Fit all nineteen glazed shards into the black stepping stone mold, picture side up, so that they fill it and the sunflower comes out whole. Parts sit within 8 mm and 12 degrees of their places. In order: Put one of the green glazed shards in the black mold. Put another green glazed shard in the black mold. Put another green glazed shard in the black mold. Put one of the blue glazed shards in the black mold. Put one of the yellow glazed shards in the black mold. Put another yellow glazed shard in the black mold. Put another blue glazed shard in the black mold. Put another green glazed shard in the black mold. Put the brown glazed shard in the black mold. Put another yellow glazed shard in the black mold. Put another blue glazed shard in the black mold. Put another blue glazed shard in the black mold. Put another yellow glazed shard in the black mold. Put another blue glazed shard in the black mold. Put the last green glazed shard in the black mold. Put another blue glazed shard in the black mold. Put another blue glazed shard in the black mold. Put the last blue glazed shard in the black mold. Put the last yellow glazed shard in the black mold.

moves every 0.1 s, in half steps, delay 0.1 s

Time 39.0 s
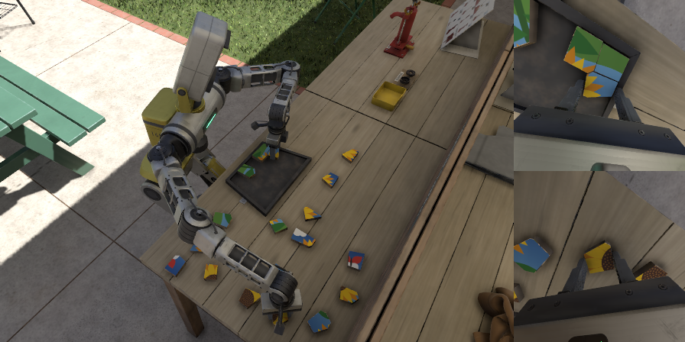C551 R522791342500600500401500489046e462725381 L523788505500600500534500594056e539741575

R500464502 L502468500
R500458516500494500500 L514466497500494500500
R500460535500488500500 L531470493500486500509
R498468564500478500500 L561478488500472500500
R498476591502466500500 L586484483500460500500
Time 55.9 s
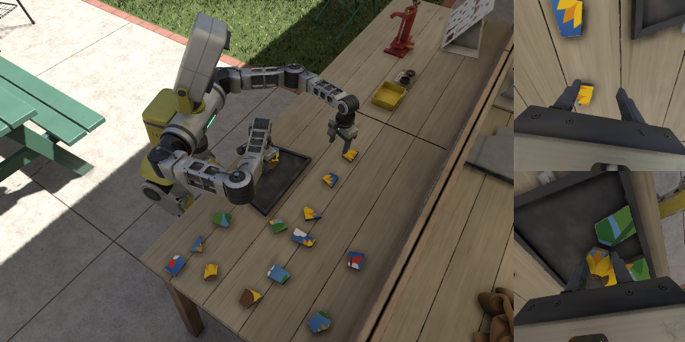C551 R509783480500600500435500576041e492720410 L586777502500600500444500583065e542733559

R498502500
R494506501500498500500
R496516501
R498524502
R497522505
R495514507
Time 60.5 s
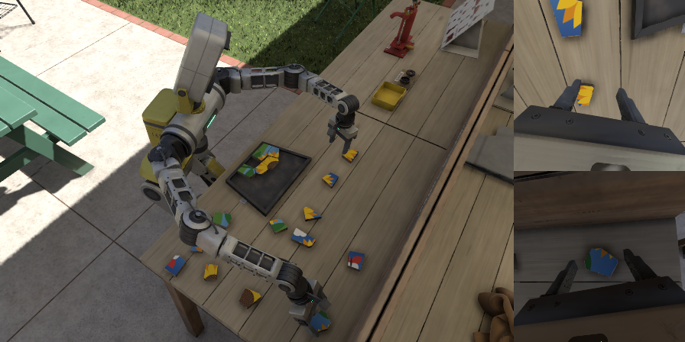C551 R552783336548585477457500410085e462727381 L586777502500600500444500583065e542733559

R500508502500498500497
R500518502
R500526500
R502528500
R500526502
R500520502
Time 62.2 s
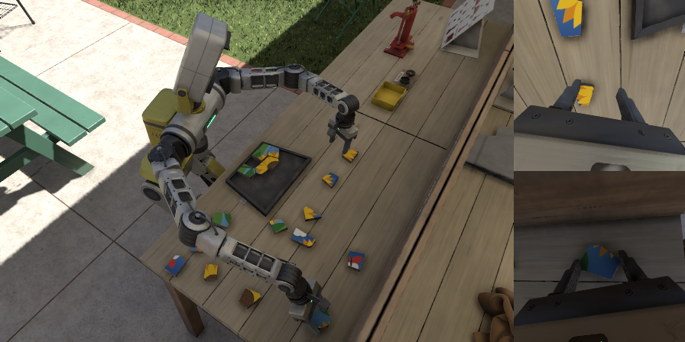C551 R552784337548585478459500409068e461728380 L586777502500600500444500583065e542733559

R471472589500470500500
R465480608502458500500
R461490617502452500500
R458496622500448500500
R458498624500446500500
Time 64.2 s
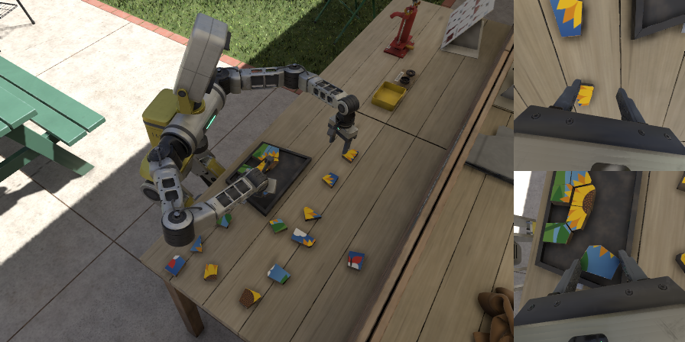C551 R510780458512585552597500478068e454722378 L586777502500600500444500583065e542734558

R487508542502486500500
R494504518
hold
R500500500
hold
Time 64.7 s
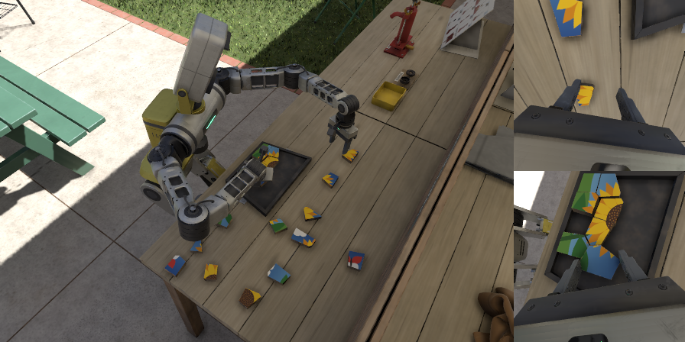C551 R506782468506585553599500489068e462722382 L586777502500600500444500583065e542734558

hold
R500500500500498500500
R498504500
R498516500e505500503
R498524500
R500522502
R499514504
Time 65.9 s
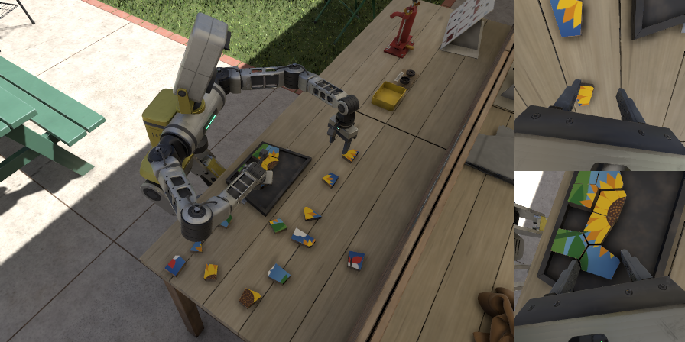C551 R506788469505585553600500490073e463723382 L586777502500600500444500583065e542733559

R500468498 L500500498
R503466487498504500500 L493500487
R507470468496512501500 L484500473
R513478438492524502500 L466500448e500494473
R517486412488534503500 L453502427e501494459
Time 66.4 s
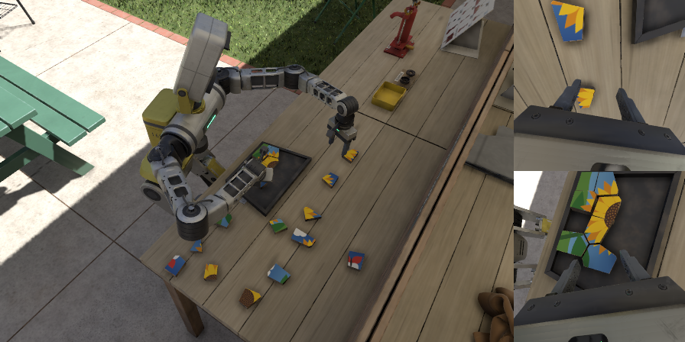C551 R507781466507585552599500486073e460721381 L584777499500600500444500583065e543734557

R521494393485544505500 L443502410e501498440
R523498384483554508500 L437504403e497502433
R525500382484560510500 L435504400e492502428
R525500382484560510500e462492494 L437504399e488498421
R524500380485560514500 L437504401
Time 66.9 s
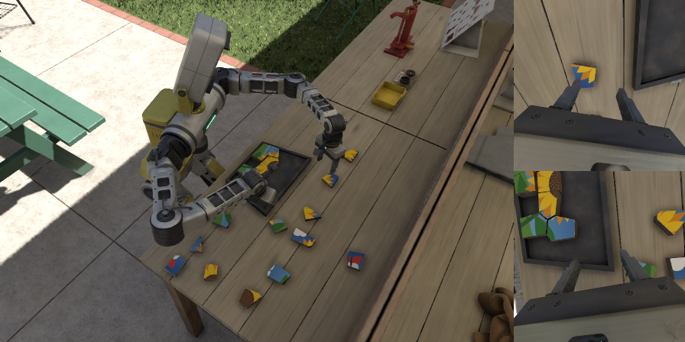C551 R513779438521592534584501446073e444719376 L569778476500600500444500583065e542733542

R524500380485562516500 L437502399
R525502382485562518500 L437504399
R525500382487560517500 L437502401
R525500382492560518500e518486506 L441502409
R522500380494560520500 L449502419
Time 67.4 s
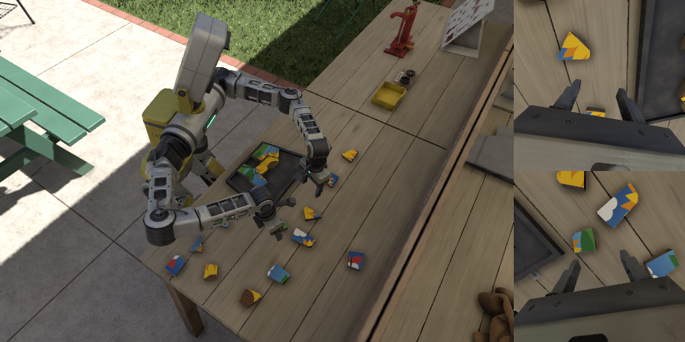C551 R519779406519598510542501409073e441718376 L552779449500600500444500583065e535733518

R525500382494560520500 L465502442
R523502384496556519500 L478502464
R523500392499548515500 L490500484
R520500405501538512500
R515500431500526508500
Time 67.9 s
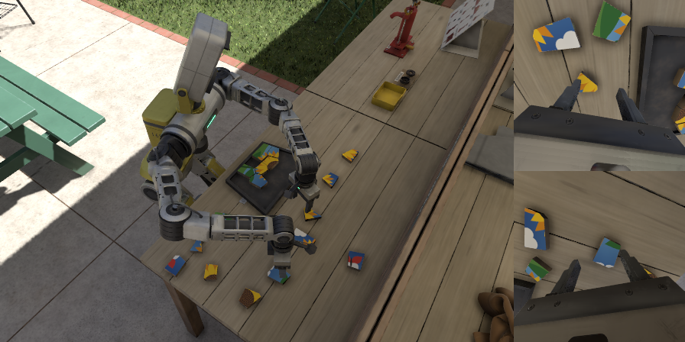C551 R526779375504600500490501400073e452716379 L544779435500600500444500583065e526732504

R511502459499514504500
R506500482498506502500 L500500500
hold
R500500500
hold
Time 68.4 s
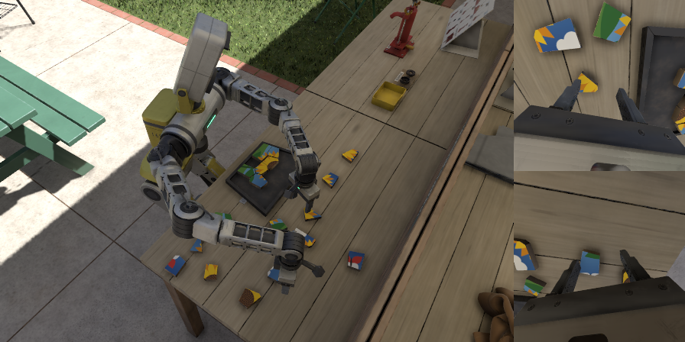C551 R528779365500600500477500403073e458717381 L544779435500600500444500583065e526732504

hold
hold
B498500495
B495500481
B491500463
R498500498 L498500498 B489501450
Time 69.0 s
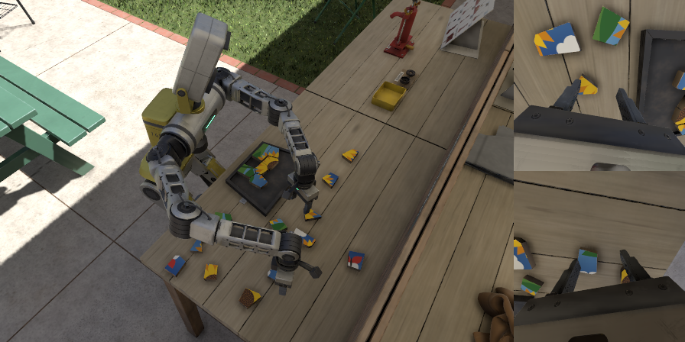C551 R524779363500600500475500403073e455717381 L542779433500600500446500584065e525732503

R498500498 L498500498 B488501448
B490500457
L500500500 B494500475
hold
R505500503 L504500501
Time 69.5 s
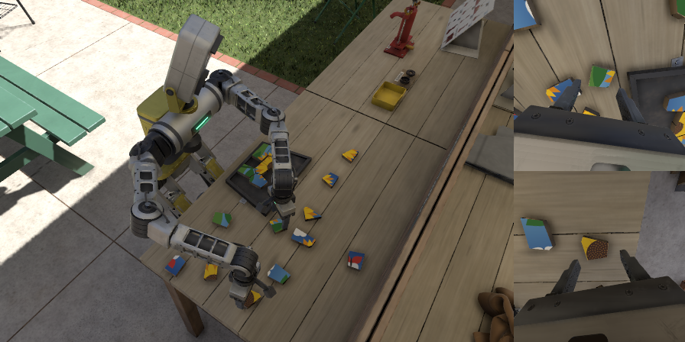C551 R496779353500600500460500408073e430717382 L524779419500600500459500591065e519732491

L502500502
hold
hold
hold
L500512502500500500497
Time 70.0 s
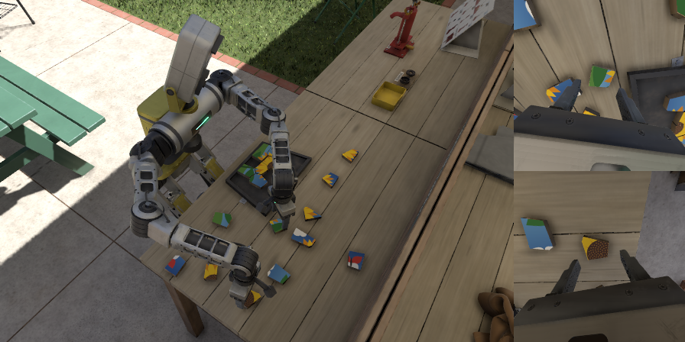C551 R497779353500600500460500408073e431717382 L524779420500600500459500591065e519732491

L501522504500498500500
L503528505
L503530503500498500500
L500532502
L500532502
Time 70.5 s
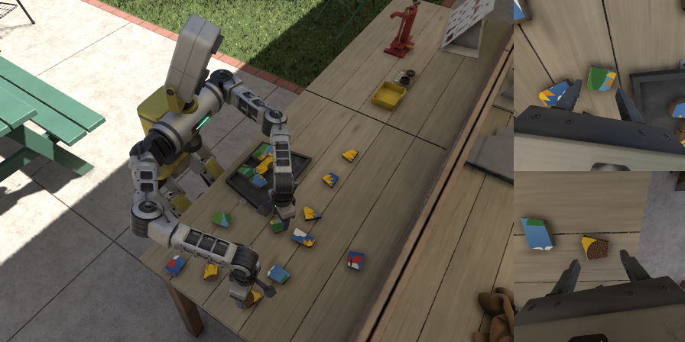C551 R497779353500600500460500408073e431717382 L525786421500600500458500591062e520735493

L500526502
L500518500
L500510500
L500504500500500500477
hold
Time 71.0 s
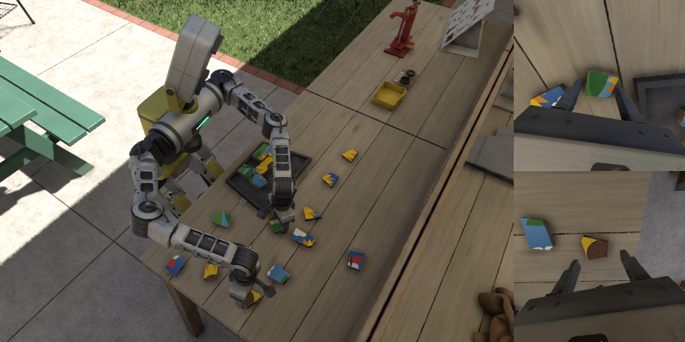C551 R497779353500600500460500408073e431717382 L525791421500600500458500591062e521739493

hold
hold
R500502500 L500498500
R502510502 L500480500
R503520503 L500462500500502500500
R503526505 L497456507500510500500
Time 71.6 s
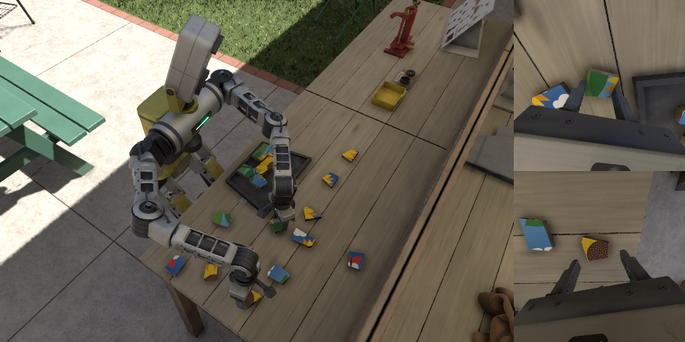C551 R497781354500600500460500408073e431718382 L525788421500600500458500591048e521738493

R501524506 L494462518500524500500
R501514504 L489468533500544500500
R500504500 L482476547500564500500e542490542
L477486562500576500500e549494555
R500500500 L474494576502582500500
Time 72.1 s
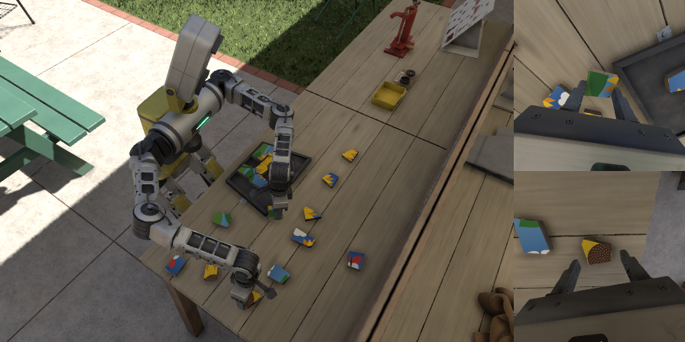C551 R497784354500600500460500408073e431719382 L522780429500600499495501600048e527734499

L472498584502586502500
L470500587502586502500
L468500585500584502500
L468500585500584500500
L470500587502586500500e526500562
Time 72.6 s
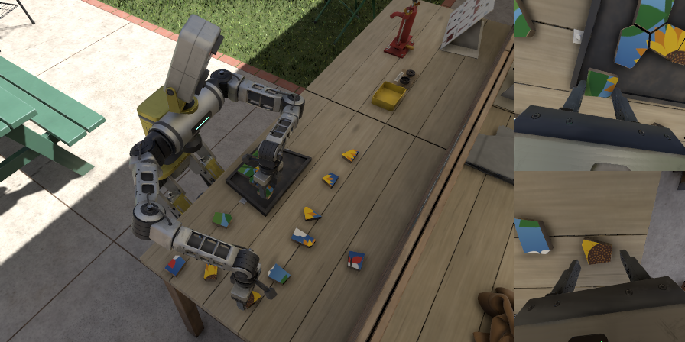C551 R497785354500600500460500408073e431719382 L513779453500600499573500569048e540737520

L470502587502586500500
L470502585502586500500
L468502585502586502500e517482560
L470504585502584502500e514482562
R500500500500502500500 L471508580502584500500e510494555
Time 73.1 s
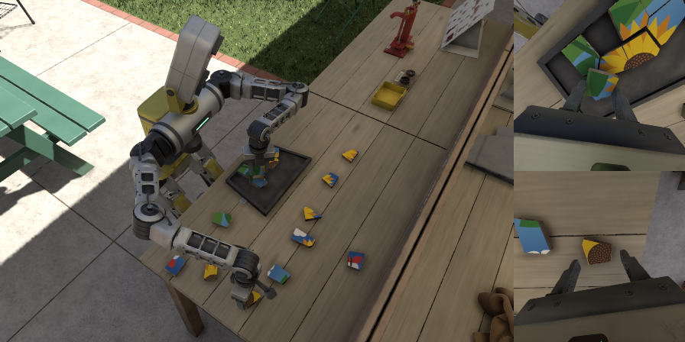C551 R497784354500600500460500408073e431720382 L506779474500600500600500504048e544736533

L474512567500580500500
R500502500 L479512554500572502500
L487510536502552502500
L493506522502532500500
L496504509500514500500
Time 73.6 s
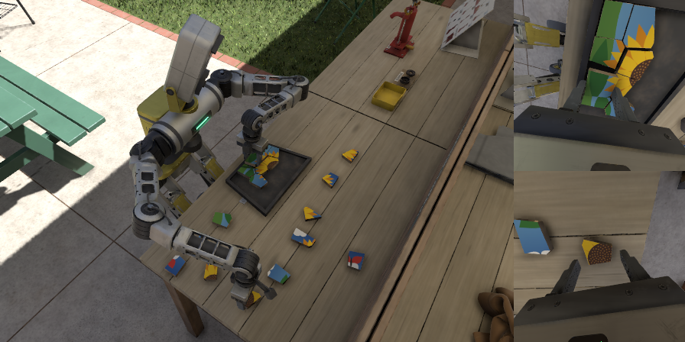C551 R497785354500600500459500409073e431719382 L500782489500600500584500446048e545737544

L498500502500504500500
hold
hold
R500506500500500500496 L502502502500502500500
R500514502 L503506503
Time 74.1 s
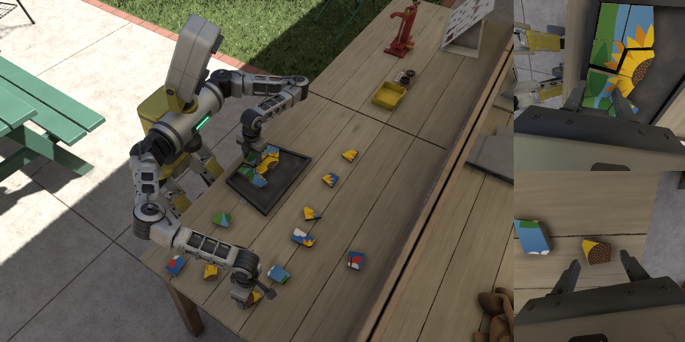C551 R497785354500600500459500409073e431719382 L500782489500600500582500442048e545737545

R500522502 L500514502
R498526500 L500520500
R500524500 L500516498
R500516500 L500508498
R500510500
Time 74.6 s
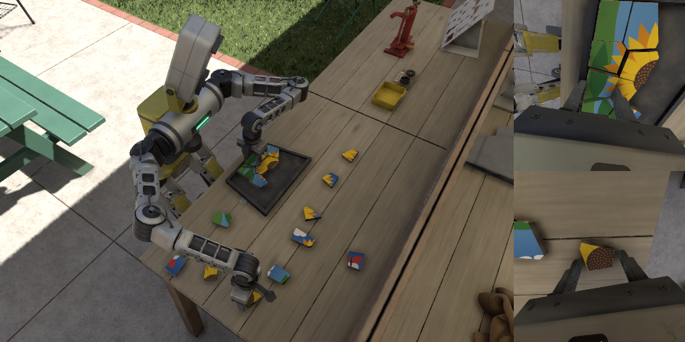C551 R497790355500600500459500409069e432721381 L500786490500600500581500441048e545739545

R500506500500498500477 L500502500500500500510
R500502500 L500502500500500500505
hold
hold
R500496500 L500496500
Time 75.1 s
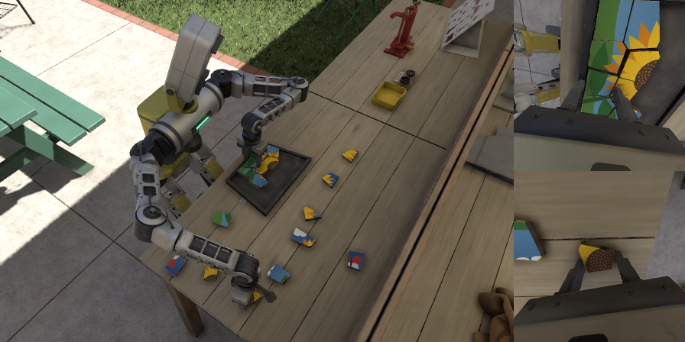C551 R497791355500600500460500408055e432722381 L500786490500600500581500441053e545740545

R500478500 L500484500
R500460502 L502472502
R503456516 L515470503500496500500
R508460535500502500500 L536476506500490500529
R517468568 L568484509500480500500
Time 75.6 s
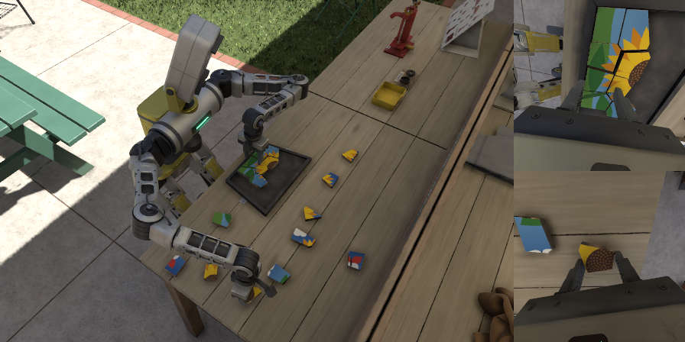C551 R498784357500600500460500408055e431720381 L502781490500600500582500443058e545737546

R526474597500504500500 L595490514500470500500
R530482616500504500500e510472510 L617496517500458500500
R530490626502506500500e519474512 L629500518500450498500
R529498631502506500500e532478515 L633500519500446498500
R532500632502506500500e541480519 L631500520500446500500
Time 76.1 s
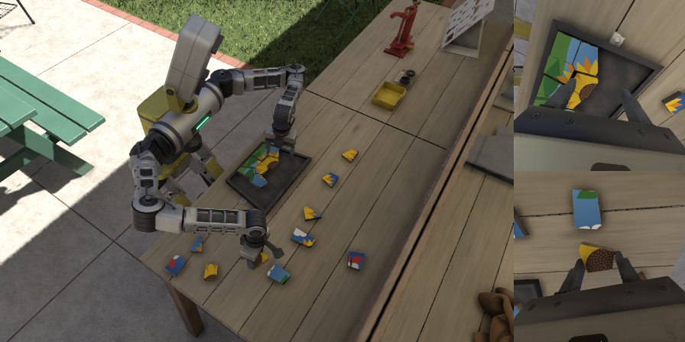C551 R504779385500600500456500410055e432713383 L531779494500600500597500475082e544736563

R532500632502506500500e553480525 L631500520500446500500
R532498632500506500500 L633500517500444498500
R531498630500506500500 L633502517500444498500
R531500630502506500500 L633504517500444498500
R533500630502506500500 L633510517502446498500e508490470
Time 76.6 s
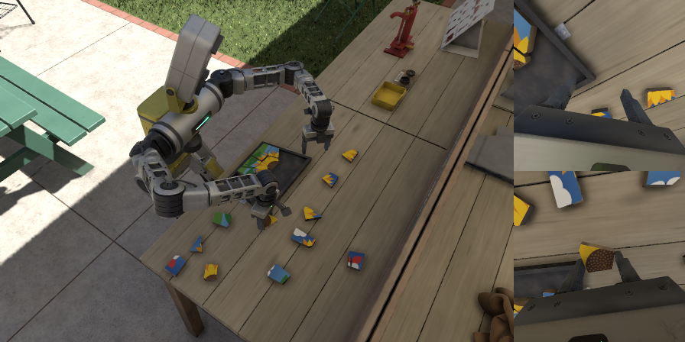C551 R513779421500600499451500413055e446708391 L566779500499600500597501526082e543736568

R531500630500506500500 L631514516502448498500e508492455
R531500630500506500500 L622518516500456498500
R531502630502506500500 L607520513500464498500
R531506630502506500500e568496585 L577518507500476498500
R531508628 L548512502500486498500
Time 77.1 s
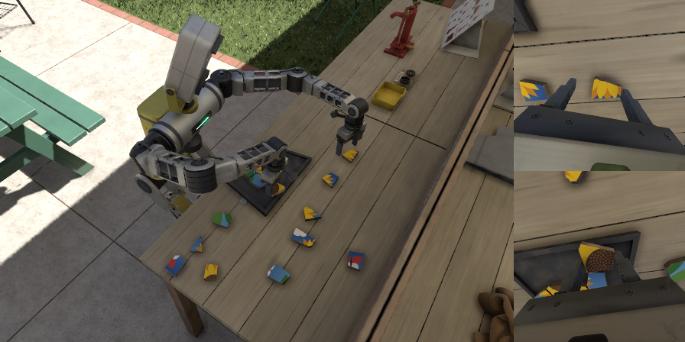C551 R521779456500600500447500415055e466705408 L597784505499600500578501562082e545735555

R531510620500504498500 L522506499
R525512605 L508500498502498498500
R517510576502504500500
R510508547502502500500
R506504519
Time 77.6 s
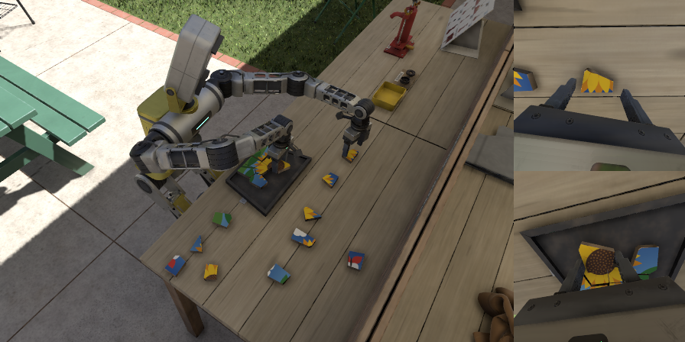C551 R527782483500600500444500417055e480707430 L602785505500600500575500566082e545735550

R503500505
hold
hold
R498502500500502500500 L500508500500500500497
R498508500 L498516500
R500518500 L498522500
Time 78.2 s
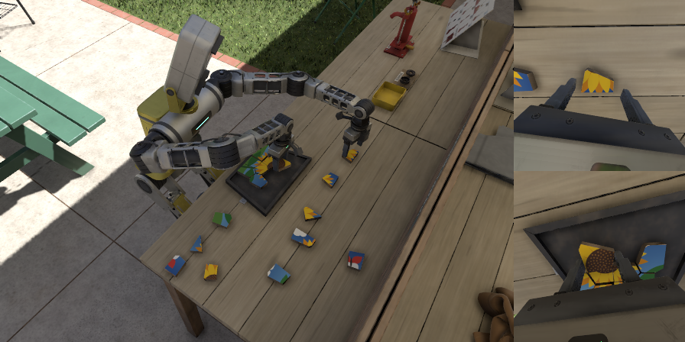C551 R527783484500600500443500418055e481708432 L602785505500600500576500566079e545736550

R500524500 L498524500
R498522500 L500522500
R496516501 L500518500
R496508501 L500510500
R498504500500500500510 L500506500500500500477
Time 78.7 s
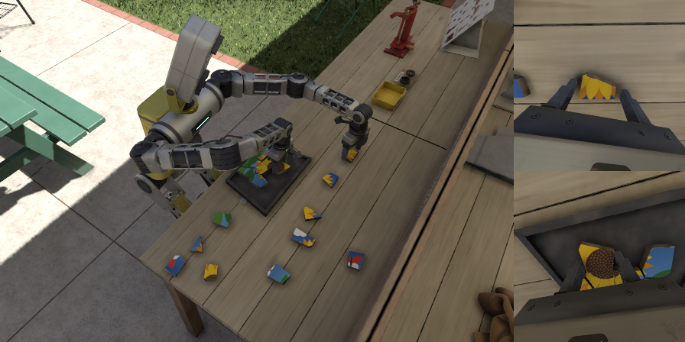C551 R527788485500600500443500418055e482710433 L601791505500600500576500566079e545738550

R500500500500500500505
hold
hold
R500498500 L500498500
R500482500 L500480500
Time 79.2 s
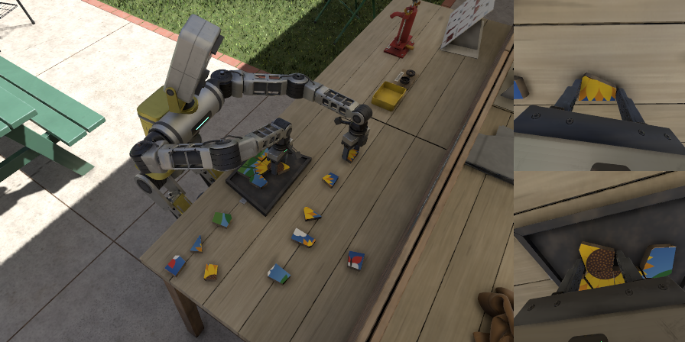C551 R526788485500600500443500418060e482710432 L601791505500600500576500566064e545739550

R500468498500502500500 L498462498
R499464486500506500500 L485454495
R498470466500512500520 L468460487
R498476435500522500500 L439466473e499486531
R496482407500534500500 L409472461e496490536
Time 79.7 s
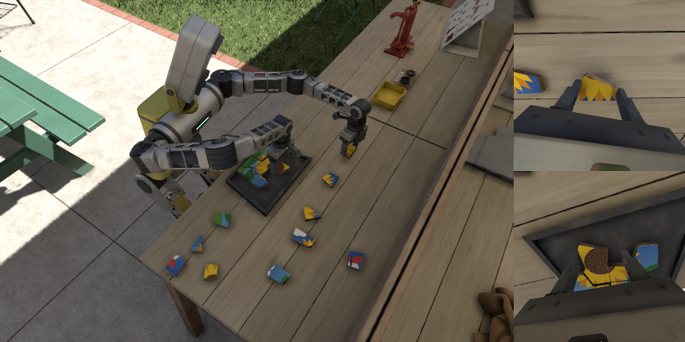C551 R526781480500600500438500422079e479707430 L597782503500600500575500566064e545736552

R494490389500546500500 L390484455e497496531
R493498379500554500500 L380492449
R494502374500560500500 L378498447
R494500372500562500500 L375502446
R494500374498560502500 L375506446498502502500
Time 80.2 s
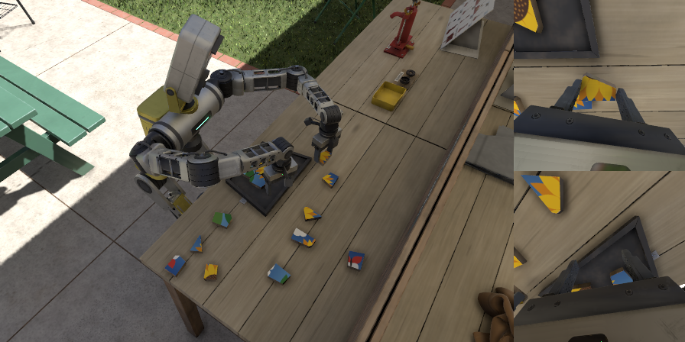C551 R525779448501600501409501459080e468703412 L567779490501600500576499566064e545735558

R494500374498560502500 L376510448
R494500374500562500500 L385514452
R493500375500562500500e462500466 L398514455e502504454
R493502375498560500500e469506472 L427512467
R495502376498560500500e472526467 L455508481
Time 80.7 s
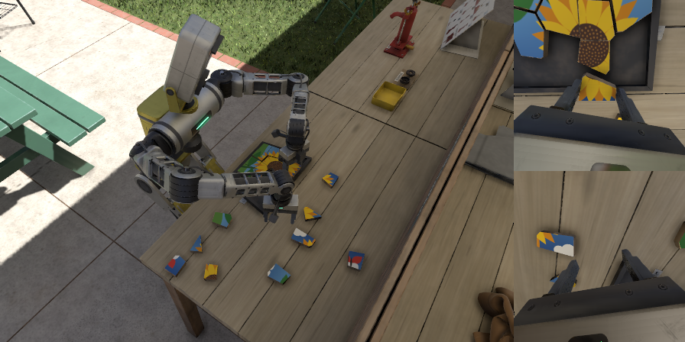C551 R524779415500600501401500515080e457704399 L537782477500600500576500565064e545738549

R494510374500560500500 L479504490
R495514376500556500500e484540473
R495518384498548500500e493544479 L500500500
R496520398498538500500
R496516427500526500500
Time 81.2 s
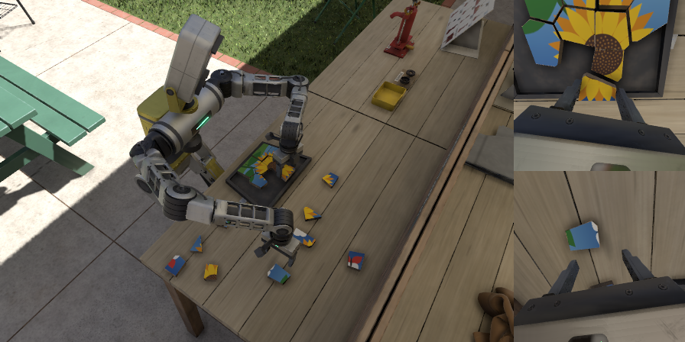C551 R522782382500600500421500561080e452713392 L533783476500600500576500565064e545738546

R498510455500516498500
R500506482
R501502494498502500500
hold
hold
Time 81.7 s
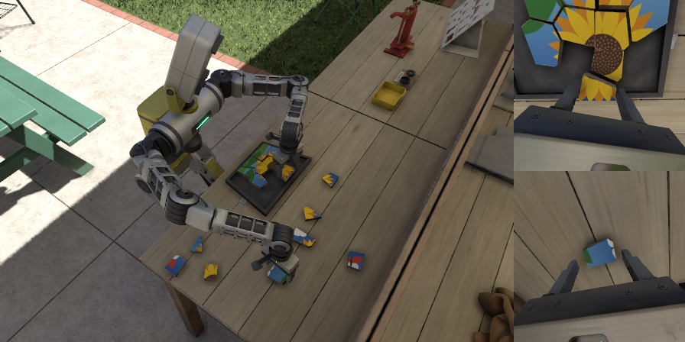C551 R522784374500600500427500569080e453717391 L533783476500600500576500565064e545738546

hold
hold
R500500502
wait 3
R500506500500500500497 L500502500
R500514500 L500506500500502500500
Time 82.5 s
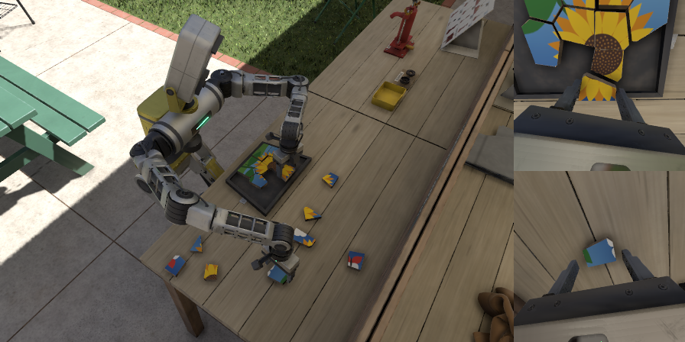C551 R522785374500600500427500569080e453717391 L533783476500600500576500565064e545738546

R500522500 L500516500
R500526500 L500524502
R500522500 L505522505
R500516500 L510514508
R500510500 L508506507
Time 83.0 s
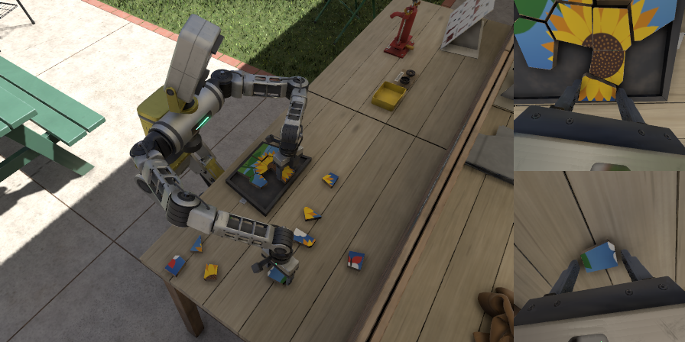C551 R522790374500600500427500569077e454720391 L534787476500600500577500564064e545740547

R500506500500500500476 L502504502500500500510
L500502500500500500505
hold
hold
R500498502 L500496500
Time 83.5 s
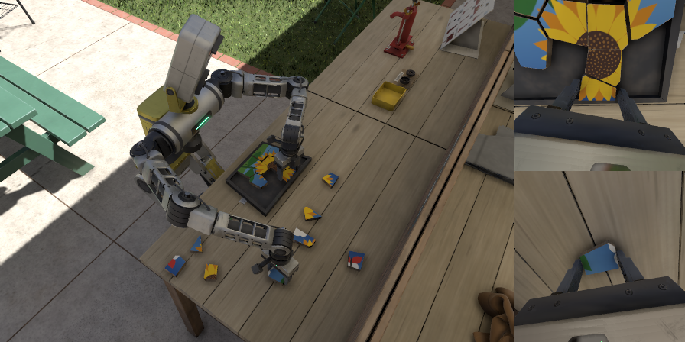C551 R522791374500600500427500569061e454720391 L534788477500600500577500564069e545741548

R500480502 L500482500
R500462502500498500500 L502468500
R497454507500488500500 L514464499
R496460517500474500500 L532468497500498500503
R491468533500454500500 L560478495500496500500
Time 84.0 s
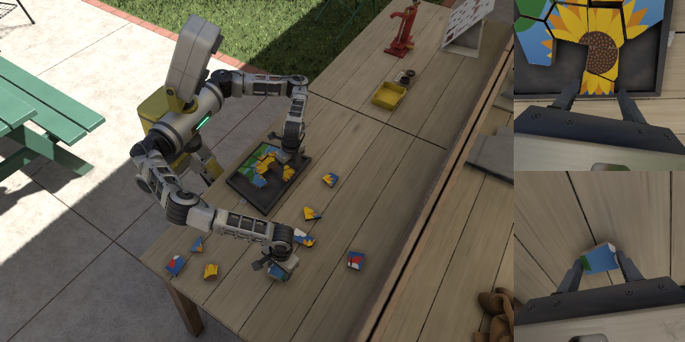C551 R522785375500600500425500566061e453717391 L536783477500600500577500564069e545738548

R487474550500434500500 L587488493500494500500
R485482569500420500500 L607502491500494500500
R481490580500414500500 L615512491500494498500
R478498587500412502500e481484496 L613520491500494498500e500496471
R477500591500412502500e487486499 L599522492500494498500
